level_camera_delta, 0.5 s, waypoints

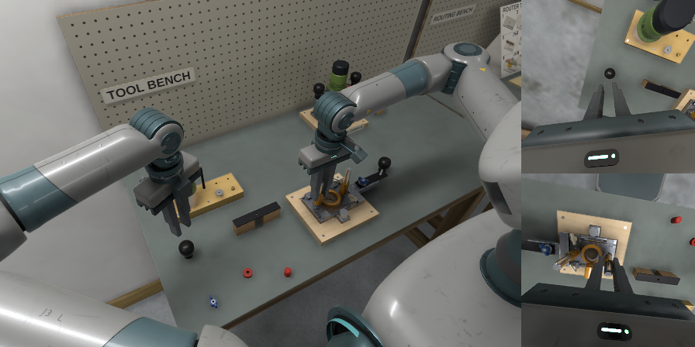R 157 674 589, 0 100 0, -88 0 -48, 21. L -175 614 442, -1 100 0, 56 1 83, 20. Base. Camera 761, 0 71 70, 100 0 0

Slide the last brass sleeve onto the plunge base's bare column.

R500510500500500500479 L500495500500499500500 B500500500
